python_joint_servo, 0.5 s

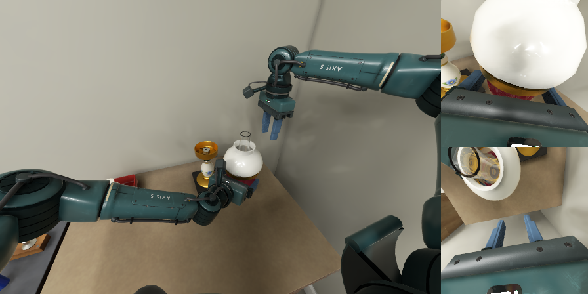R joints 123 56 -118 90 -73 91 122, 481 -346 259, 0 0 -100, 100 -4 0, 41. L joints 84 -5 -117 90 -9 -42 -71, 457 -241 122, 57 -76 -31, -80 -60 0, 102. Torso joints 339. Base. Camera 112 -32 533, 75 -29 -59, -36 -93 0
right.servo_j([2.149, 0.984, -2.054, 1.579, -1.267, 1.585, 2.134])
right.gripper.move(0.041)
left.servo_j([1.458, -0.079, -2.035, 1.569, -0.151, -0.726, -1.243])
left.gripper.move(0.102)
torso.move(0.339)
base.move(0.000, 0.000, 0.000)

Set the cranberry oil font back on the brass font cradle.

right.servo_j([2.149, 0.985, -2.054, 1.582, -1.267, 1.584, 2.136])
left.servo_j([1.710, 0.018, -1.966, 1.649, 0.140, -0.732, -1.316])
left.gripper.move(0.090)
